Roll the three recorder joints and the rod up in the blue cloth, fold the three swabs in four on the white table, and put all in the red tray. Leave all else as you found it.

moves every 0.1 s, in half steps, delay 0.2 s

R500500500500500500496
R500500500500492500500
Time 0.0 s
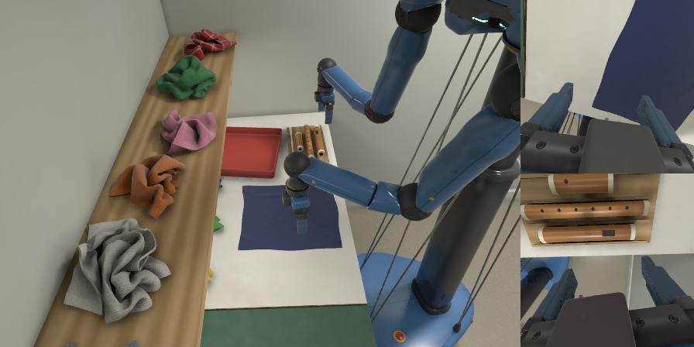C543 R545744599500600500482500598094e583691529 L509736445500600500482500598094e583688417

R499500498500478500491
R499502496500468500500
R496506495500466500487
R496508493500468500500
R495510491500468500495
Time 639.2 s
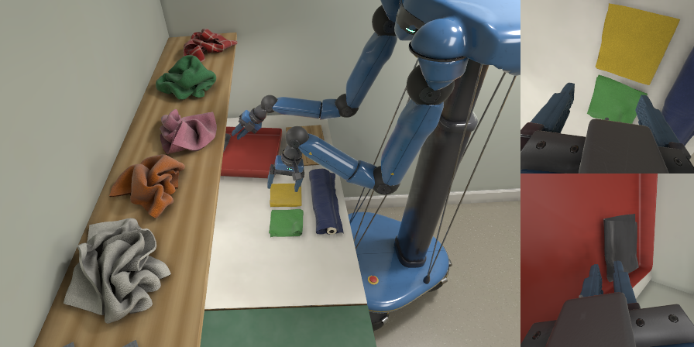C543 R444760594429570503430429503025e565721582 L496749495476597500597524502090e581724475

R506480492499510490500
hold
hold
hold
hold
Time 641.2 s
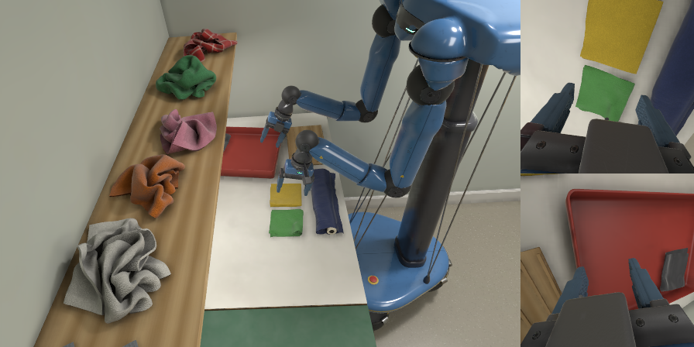C543 R485751563459590488409459501060e583725577 L505751491477597500597523501090e589725472

R563502452495496489505 L541512490501500496500
R566506449495498489500 L543514491501500496500
R570510448495498489504 L543512491499500496500
R572512446495498489500 L545514491499500496500
R573514445495498489505 L545514491501500496500
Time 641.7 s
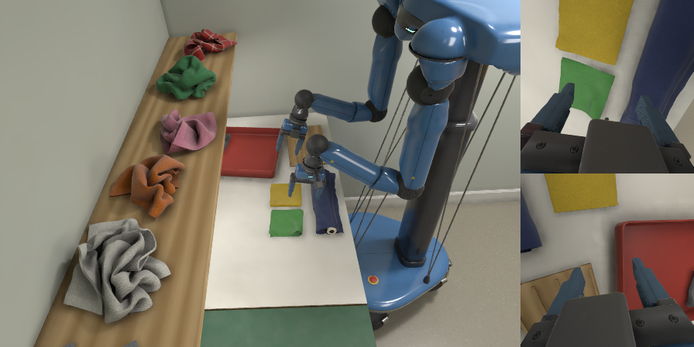C543 R503752549469593483405468499074e593726578 L516754488481598500598519502090e598725470

R572514446495498489500 L543514491501500496500
R568514449495498489505 L541512492499500496503
R563514452495500489500 L538512493499500496500
R558514456495500489505 L533512492501500496500
R549512462495498489500 L527510494501500496500
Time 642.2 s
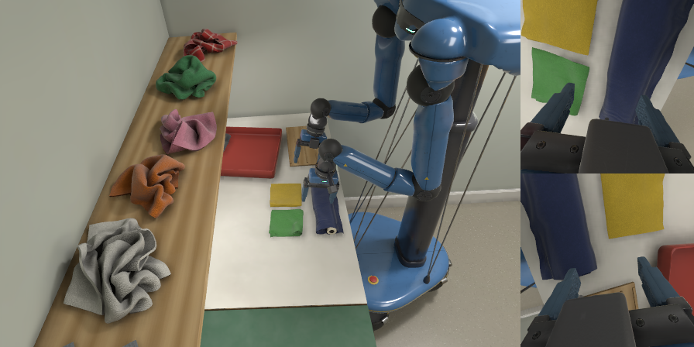C543 R524756533479595478402479499084e603725583 L529758486485599500599515502090e612724466

R541510469494498487505 L524508495501500496500
R527508478492498488500 L518506497501500496500
R516504485493498490500 L510502499499500496500
L504500501499500496500
R502500499
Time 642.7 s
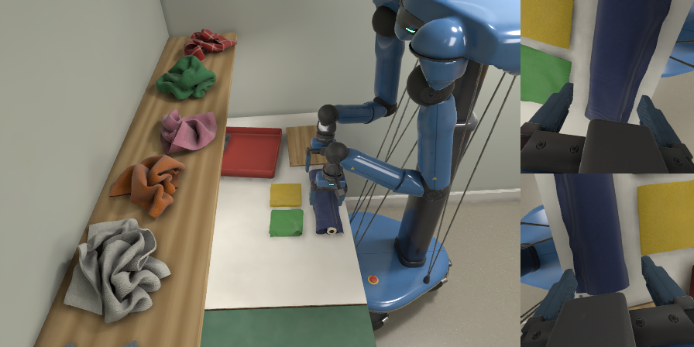C543 R534759525489596473401488499094e604725585 L535760484488599500599512502093e616723465

hold
hold
R501510496501500496500 L501512498501500496500
R501524489501500489500 L503524495502500491500
R502534487500500487500 L502532493501500489500
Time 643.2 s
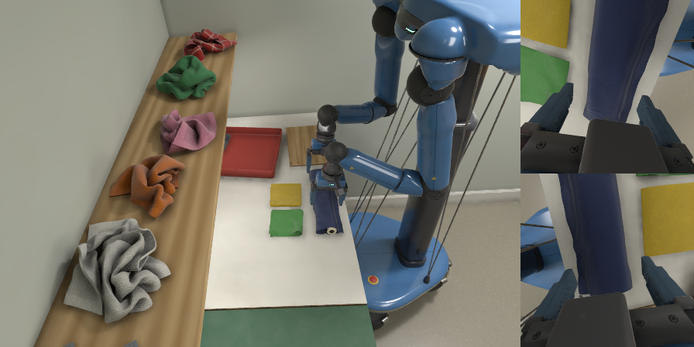C543 R535759525491596472401490499094e604725585 L535760484490600500600510502093e616723465

R501536489501500489500 L502536493499500490500
R501534496500500494500 L503534497500500492500
R502528499 L502528499
R502526501499500498500 L500524500
R502522499 L502522499
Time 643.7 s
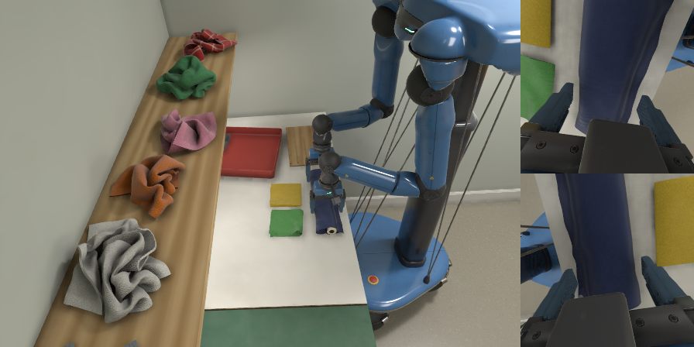C543 R535768522499596473400499499094e600725583 L536769483499600500600501502093e614724467

R500516500 L502518499499500498500
R500512500499500498491 L500512500499500498492
R496508501 L496506501
R494502500500500500482 L494502500500500500483
R494500500 L494500500
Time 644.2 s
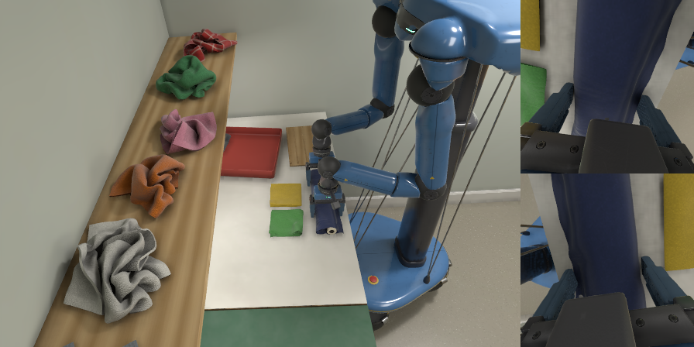C543 R535774522501596472400500499085e601725583 L536775483500600500600500502093e614724467

R494500500 L494500500
hold
L498500501
R500500500500500500494 L500500500500500500495
L500500500
